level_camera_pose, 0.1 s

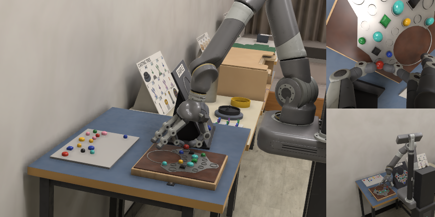R 129 637 1661, -14 99 -4, -94 -14 -32, 15, tips 0 -22 158, 30 111 167, 0 16 160, -30 110 168. Camera 1525, 2 29 96, 100 -8 0
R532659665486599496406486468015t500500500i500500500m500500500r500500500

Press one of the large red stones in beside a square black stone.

R532660665487599495406486468000t500501499m500496498
